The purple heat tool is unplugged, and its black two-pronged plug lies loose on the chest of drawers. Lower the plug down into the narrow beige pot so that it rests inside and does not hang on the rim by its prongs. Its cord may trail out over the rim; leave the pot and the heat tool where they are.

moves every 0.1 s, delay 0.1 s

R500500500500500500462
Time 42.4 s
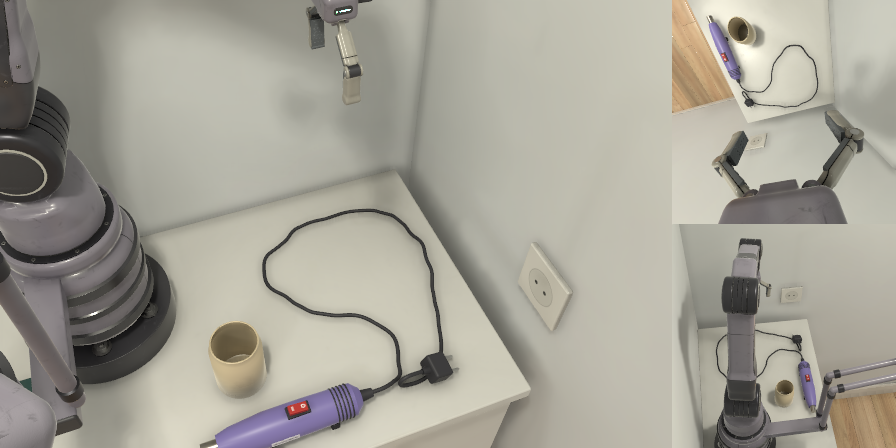C549 R500605395500600500465500594092

R501503497
R503509492
R507520483500499499500
R512531474501498498500
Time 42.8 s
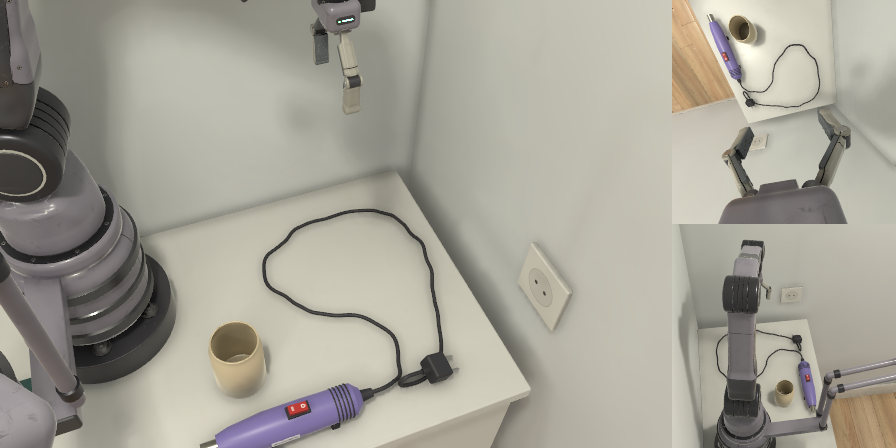C549 R502609391501600500464500593071

R515538467501498498500
R516540465501498498500
R515540464500498498500
R515540465500498498500
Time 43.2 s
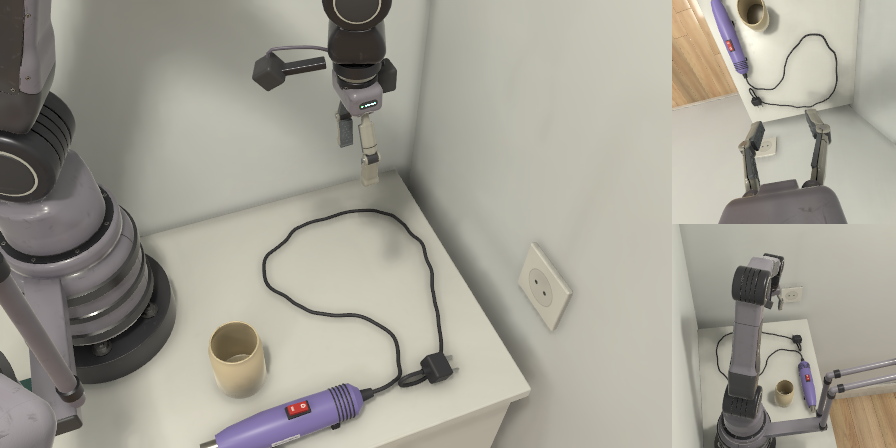C549 R508625377504600502462500592054

R515540466501498498500
R515541466501498498500
R515542467500498498500
R515543470500498498500
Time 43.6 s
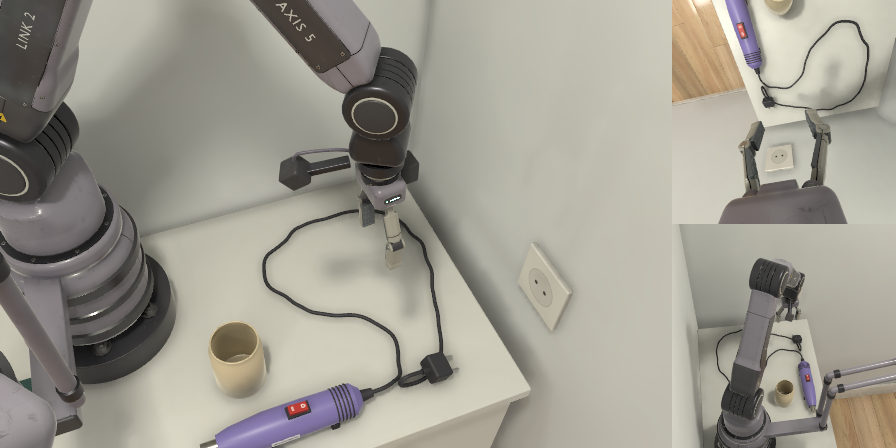C549 R516645361506600503459500591054

R514546473500498498500
R513549476501498498500
R511547482501498498500
R508544488
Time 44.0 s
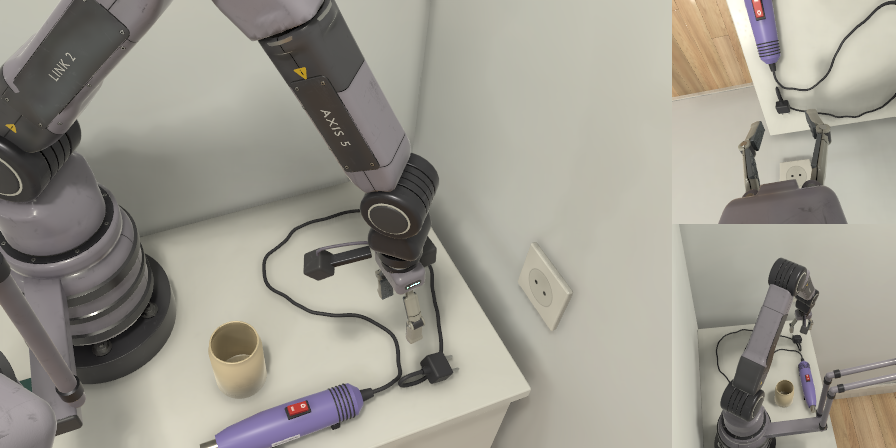C549 R520662353508600505456499590054

R506534494500499499500
R503523498500499499500
R502512500
hold
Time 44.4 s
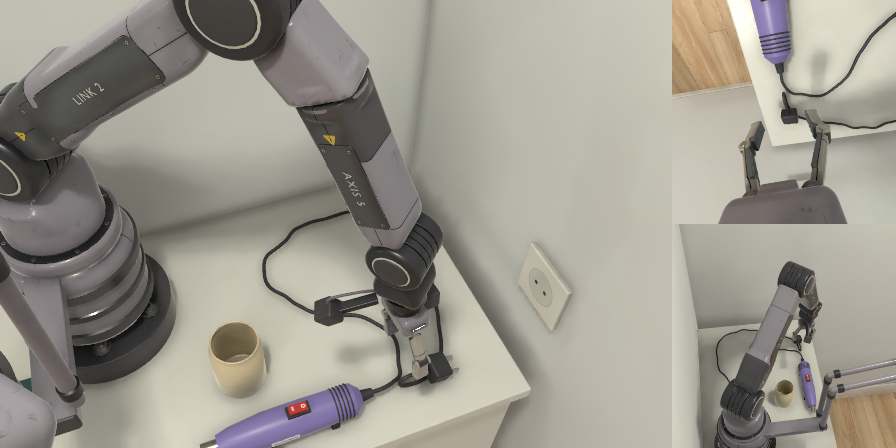C549 R522673351509599505455500589054

hold
hold
hold
R500507500500500500472
R501515501
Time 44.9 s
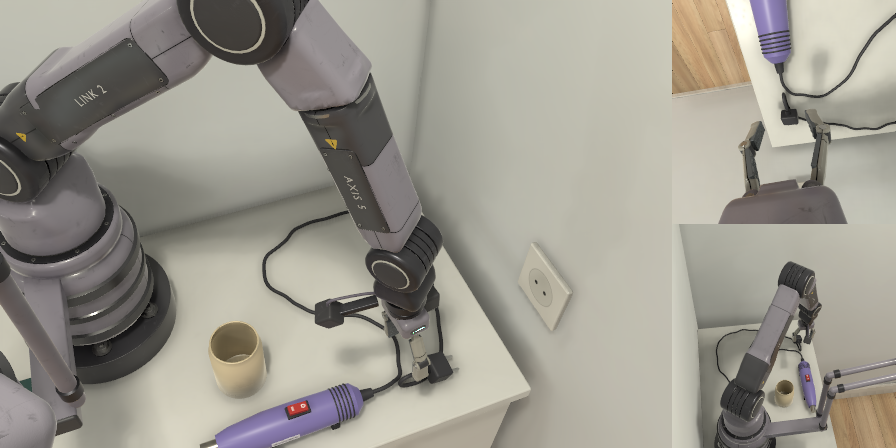C549 R522674351509599505455500589054

R502524501500500499500
R503529502
R502530502
R502526502
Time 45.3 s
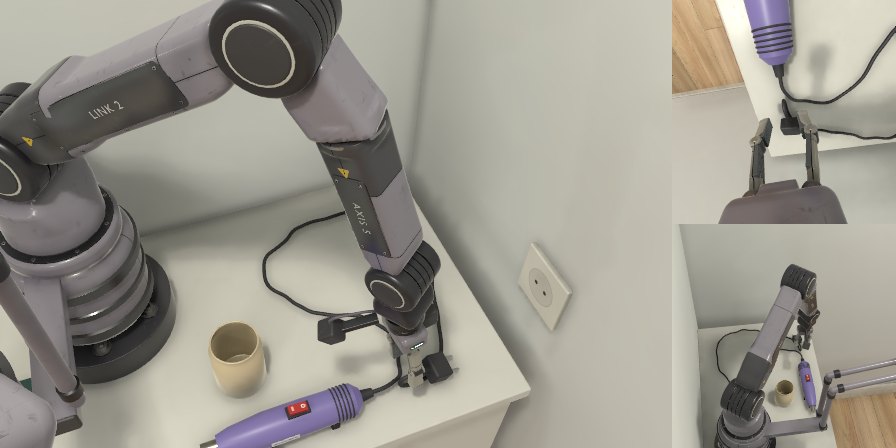C549 R523685352510599505455500589026

R502517500
R501509500500500500474
R500504500
hold
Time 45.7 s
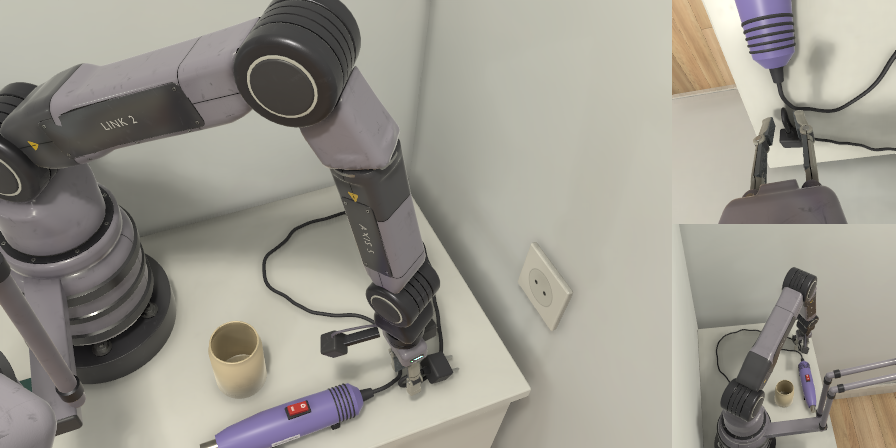C549 R523690352510599505455500589021

hold
R500500500
hold
hold
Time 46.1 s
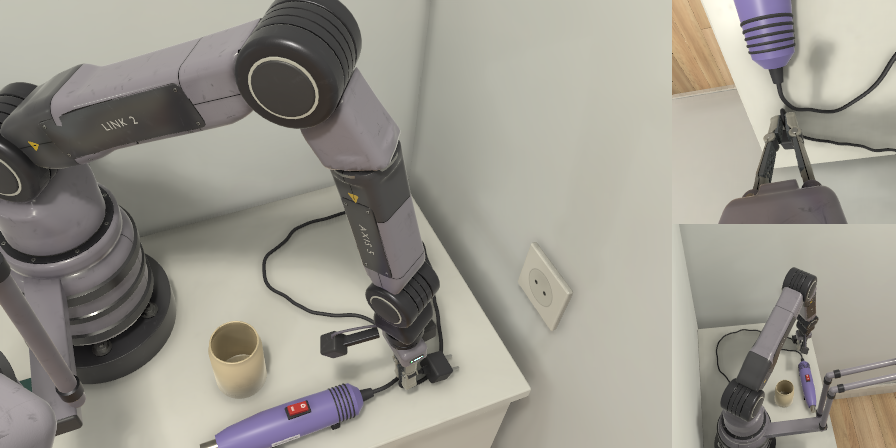C549 R523690352510599505455500589005

hold
hold
R500494500
R500486500500501500500
R499473502499503502500
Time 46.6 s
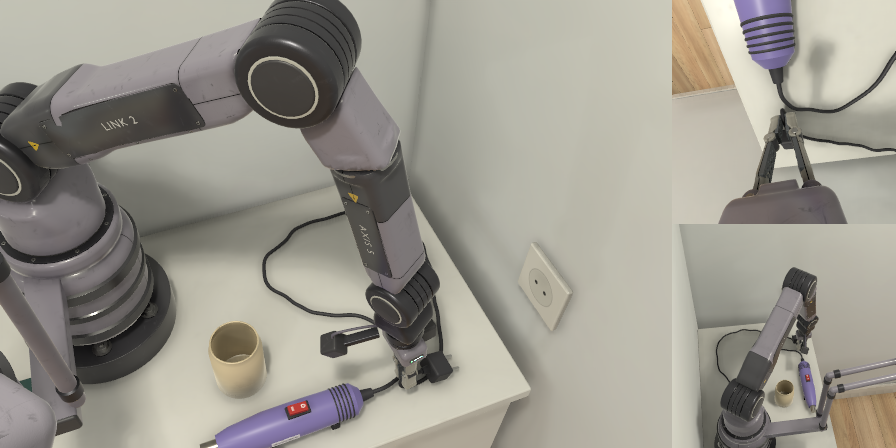C549 R523688352510599505455500589005

R497462504499507504500
R495456505498511506500
R493456507497514508500
R488464508497516510500
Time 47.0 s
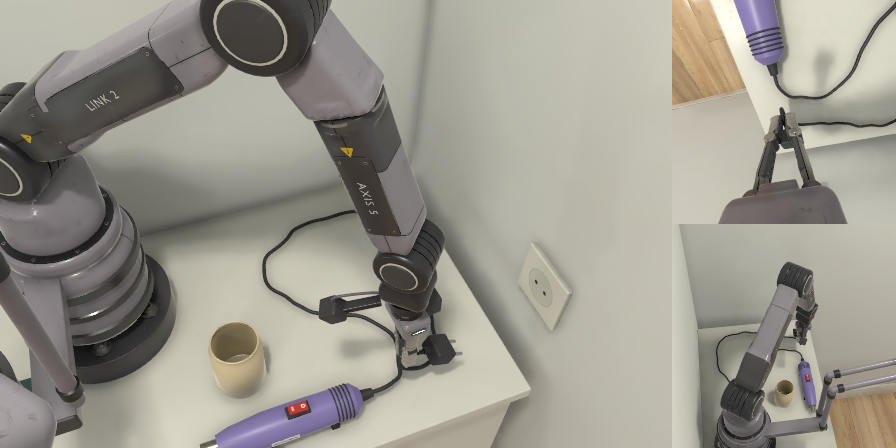C549 R522673354505600502466500594005

R484470509497517510500
R479477509498517510500
R476481509499516510500
R474485509499516511500
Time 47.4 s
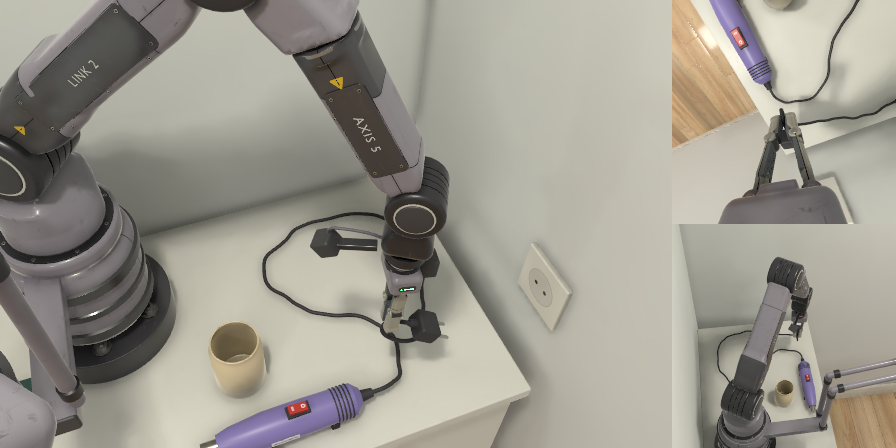C549 R514661358490600499489500599005

R474487509500516511500
R473489509501517510500
R472490508501516510500
R471492507502516510500
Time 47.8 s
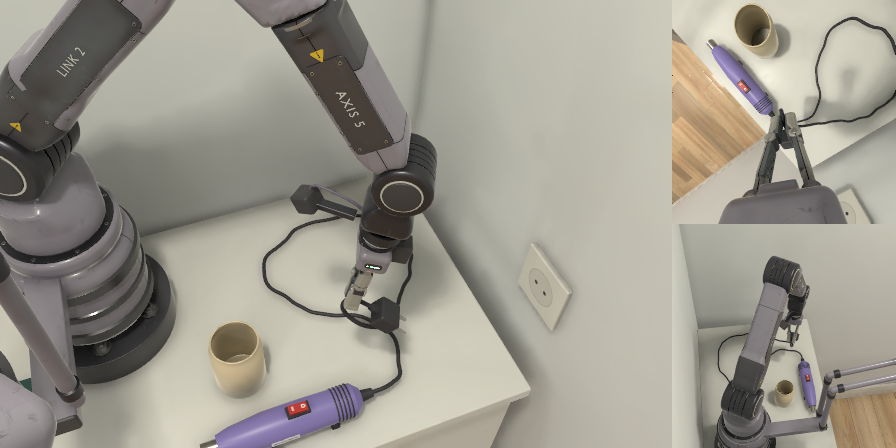C549 R503656361476597503512500599005

R471493507502516510500
R471493507503516510500
R471493507503516510500
R472494506504517509500
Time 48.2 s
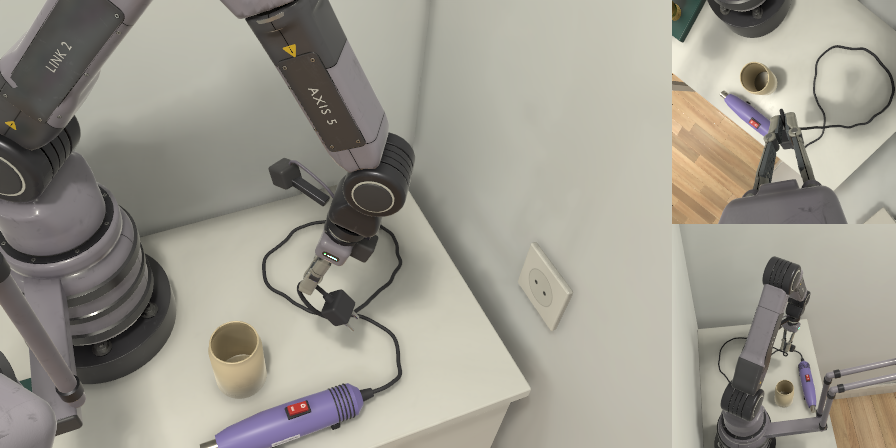C549 R491653364464592513535500594005

R473494506505517509500
R474495506505516509500
R474496507505516508500
R474497508506516508500
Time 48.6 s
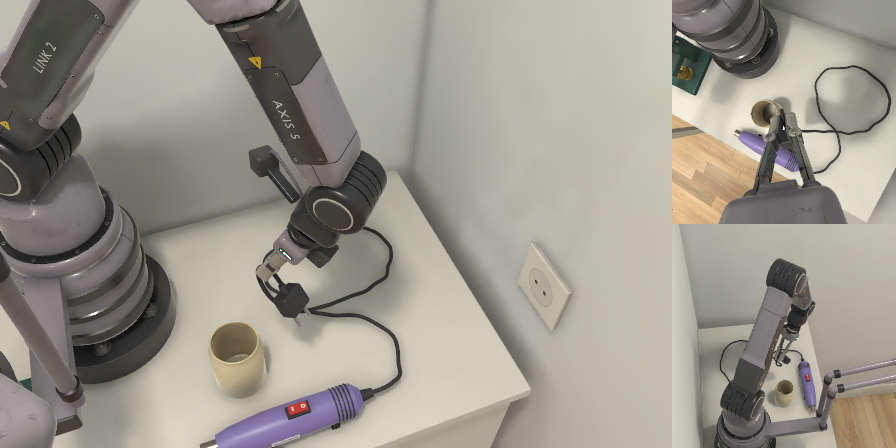C549 R480651367457586528556501583005

R475498509507517508500
R478500510507516507500
R479503511507516507500
R478508506507514506500
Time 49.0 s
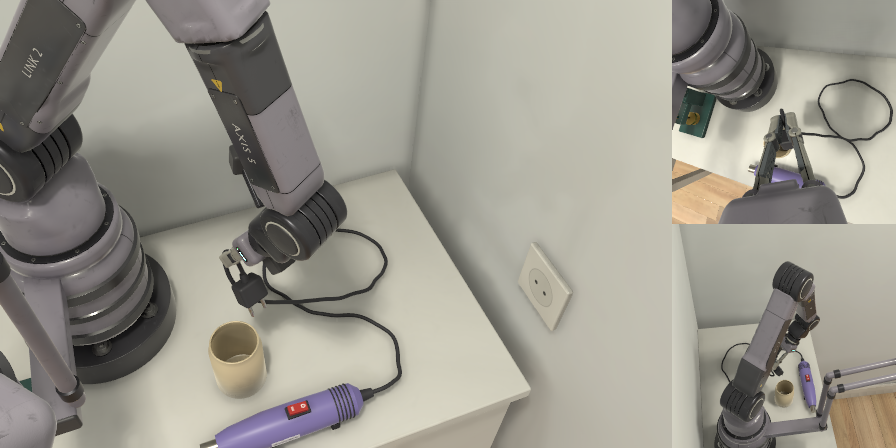C549 R470650370457578546574500568005

R478512500506511504500
R484511496503506502500
R491508495
hold
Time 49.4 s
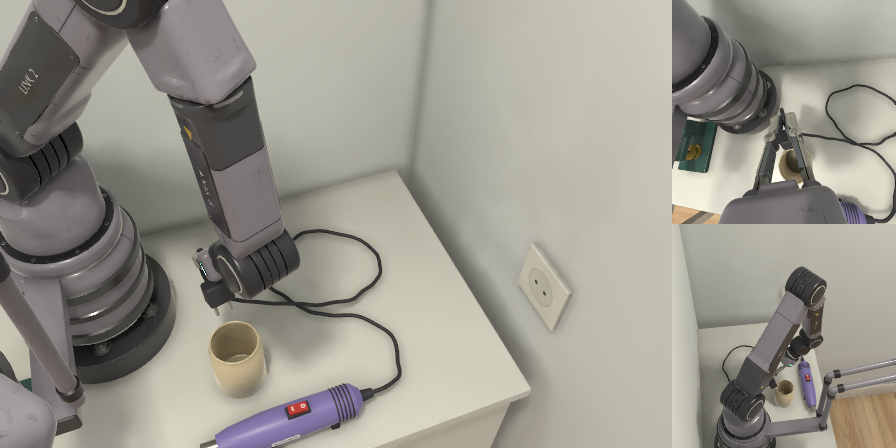C549 R462654370460572557582500557005

hold
R500500500
hold
R500500499
R501499496502498501500
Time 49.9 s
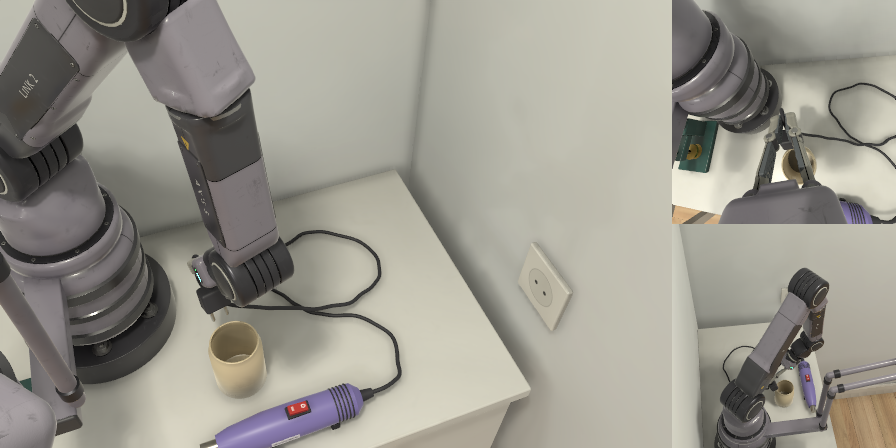C549 R462655370460572556582500558005

R503499492504496503500
R506500486507493505500
R508502481510491507500
R508507482510490509500
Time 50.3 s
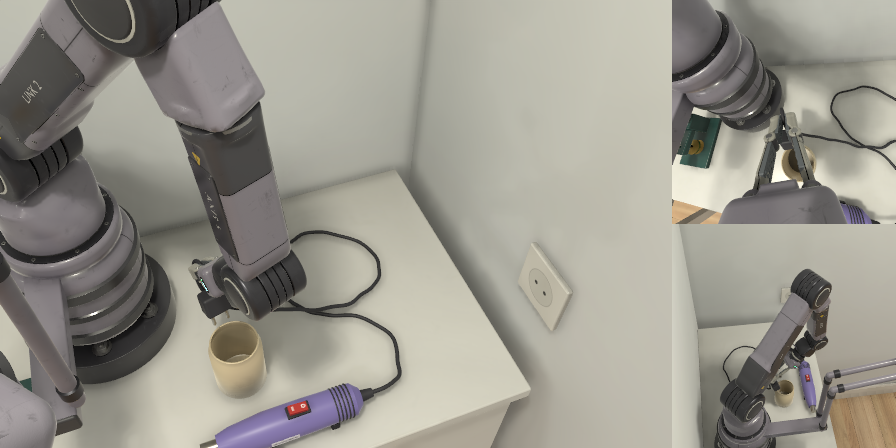C549 R464655366452566558577500563005

R508511486509490509500
R509510488508490508500
R510508489507492507500
R508509492505494506500
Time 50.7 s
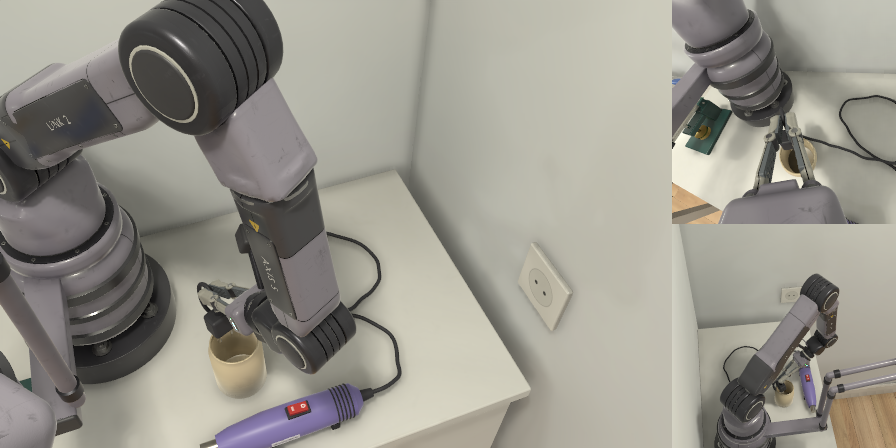C549 R468659359436550558567500574005

R506513495504496504500
R503517498
R500521499
R499524500
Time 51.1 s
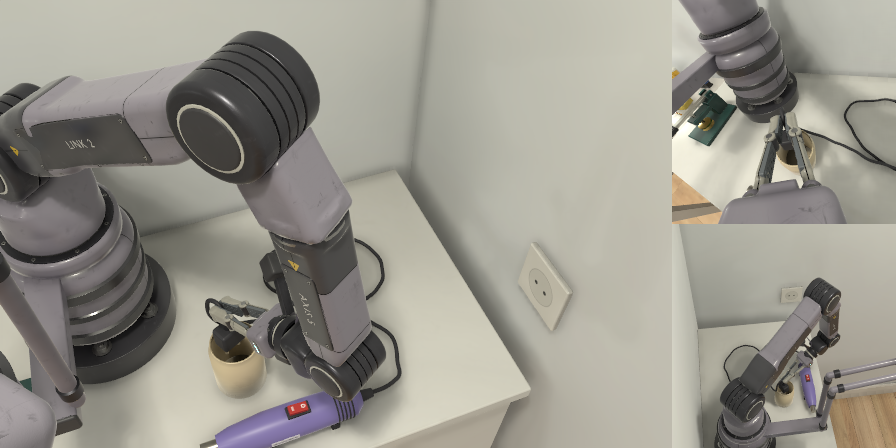C549 R469665358432545557564500577005

R499525500
R499523500
R499521500
R499516500
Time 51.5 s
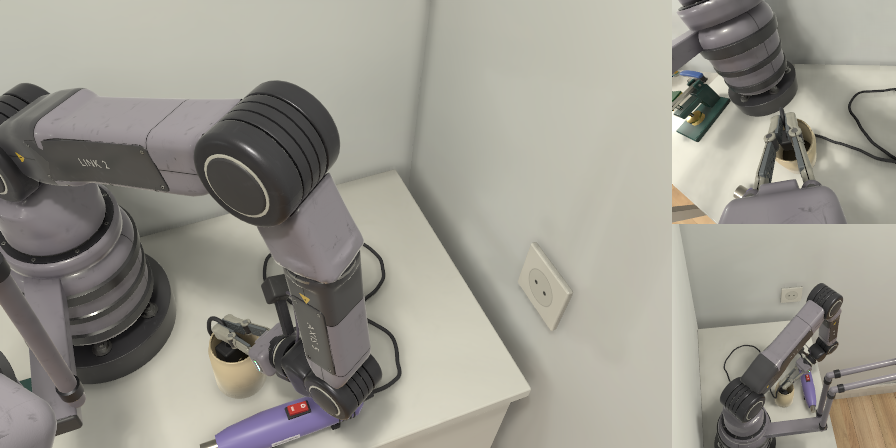C549 R469675358432545557564500577005

R500509500
R500504500
hold
hold
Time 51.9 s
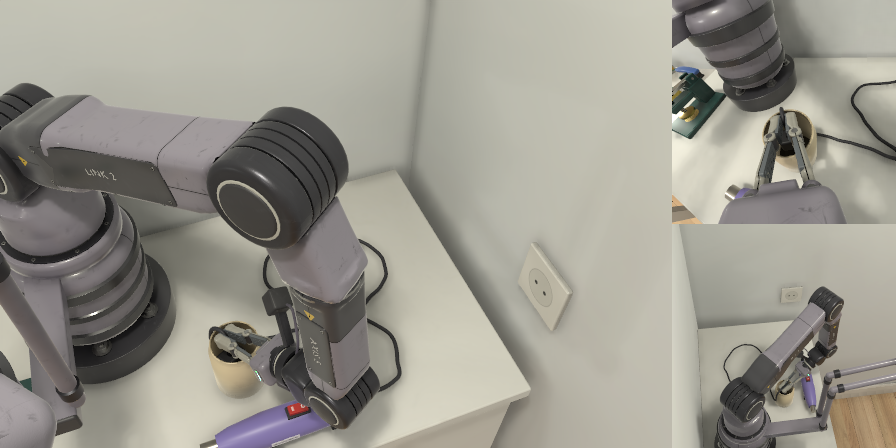C549 R468678358432545557564500577005

hold
R500500500500500500513
hold
hold
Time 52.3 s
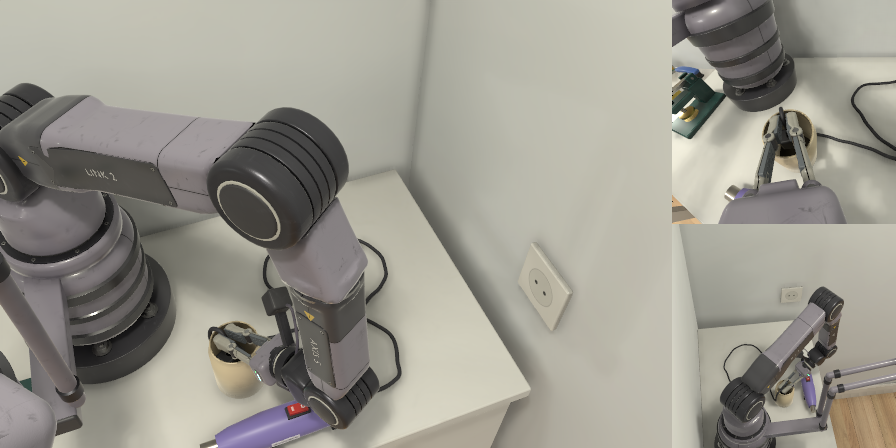C549 R468678358432545557564500577016

hold
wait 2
R501499499
R501499497
R502497495
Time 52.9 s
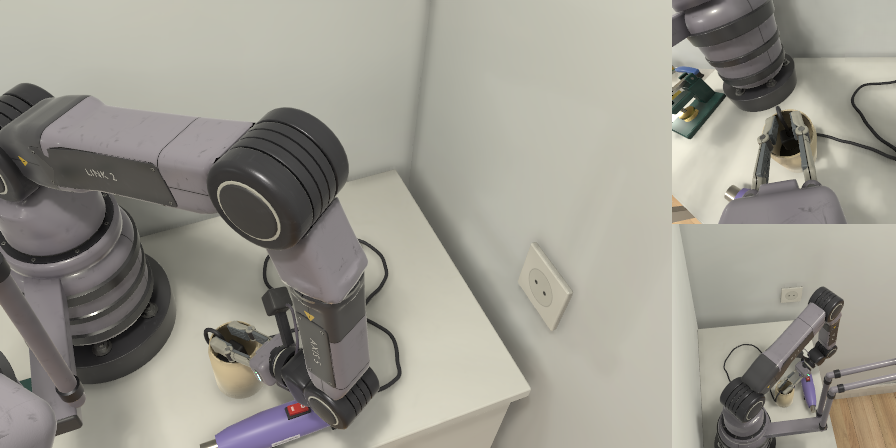C549 R469678358432545557564500577018

R504495494
R508489493
R512481490
R514473489500500500540
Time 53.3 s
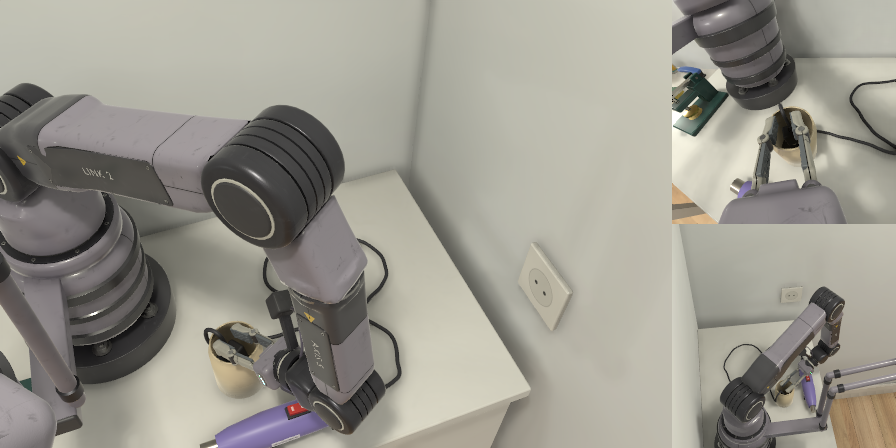C549 R471675355432545557564500577018

R512467490500500500540
R511462491500500500540
R510458491500500500540
R508462493500500500540
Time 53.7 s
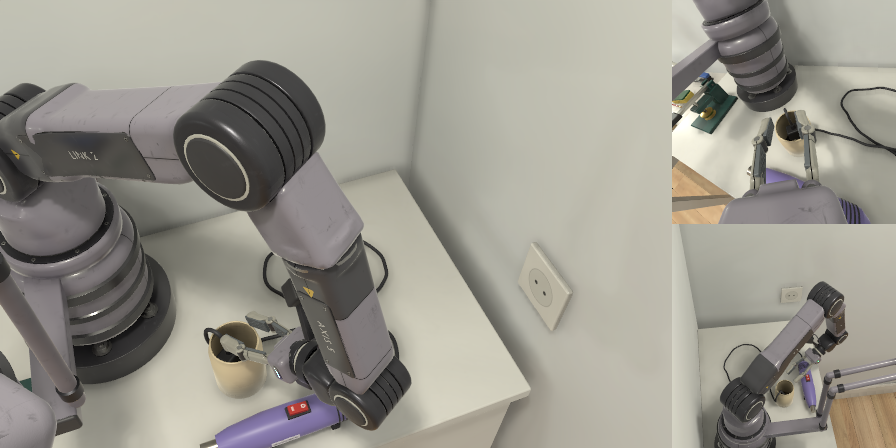C549 R476660351432546557564500577038

R505473496500500501540
R503485498500500501540
R501494499500500500533
hold
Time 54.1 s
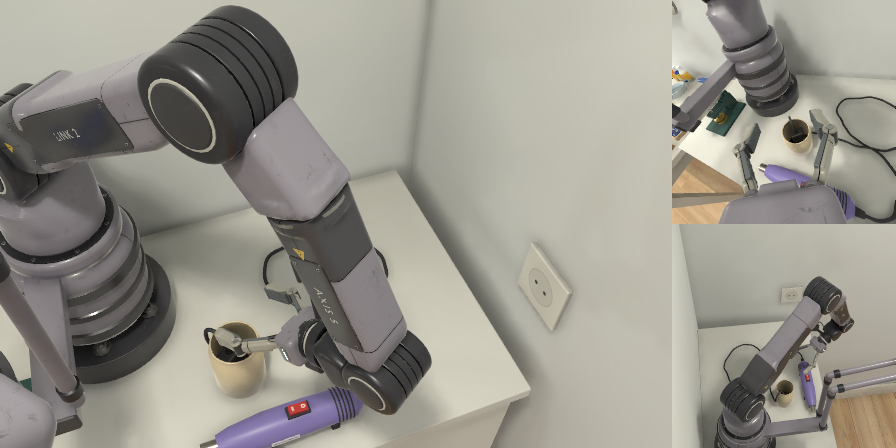C549 R478650349432545557564500577073

hold
hold
hold
hold
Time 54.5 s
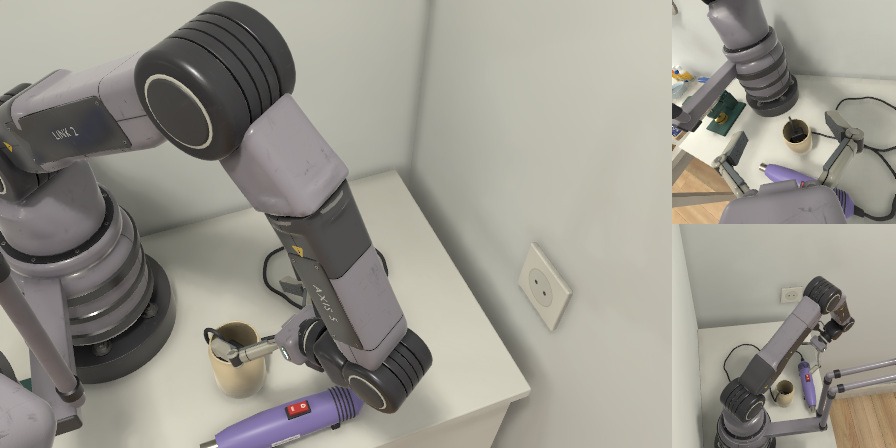C549 R478650349432546557564500577092

hold
hold
hold
hold
